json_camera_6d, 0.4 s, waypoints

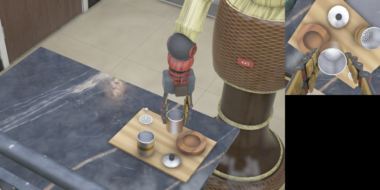R 105 70 1521, -2 75 66, -99 7 -11, 54. Camera 1167, 2 -76 -65
{"arm": {"position": [0.105, 0.070, 1.521], "rotation": [0.128, 0.656, -0.744, -0.992, 0.069, -0.109], "gripper": 0.054}}

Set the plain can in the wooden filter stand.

{"arm": {"position": [0.163, 0.097, 1.529], "rotation": [0.127, 0.648, -0.751, -0.992, 0.074, -0.103], "gripper": 0.045}}
